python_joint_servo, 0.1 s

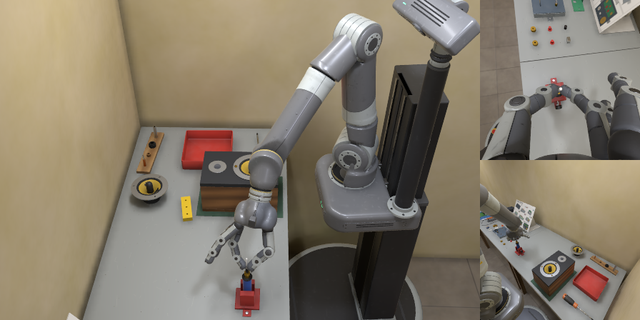R joints 27 2 62 134 41 25 4, 412 342 165, 22 52 -82, 95 -31 6, 0, tips 0 -14 175, 30 96 176, 0 9 178, -30 96 176. Torso joints 672. Base. Camera 450 1254 1331, -2 -75 -66, -100 5 -2
arm.servo_j([0.476, 0.037, 1.087, 2.342, 0.720, 0.433, 0.067])
arm.gripper.move(0.000)
arm.move_thumb(0.000, -0.014, 0.175)
arm.move_index(0.030, 0.096, 0.176)
arm.move_middle(0.000, 0.009, 0.178)
arm.move_ring(-0.030, 0.096, 0.176)
torso.move(0.672)
base.move(0.000, 0.000, 0.000)

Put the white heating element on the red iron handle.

arm.servo_j([0.459, 0.080, 1.084, 2.353, 0.714, 0.377, 0.085])
arm.move_thumb(0.000, -0.008, 0.172)
arm.move_middle(0.000, -0.001, 0.173)
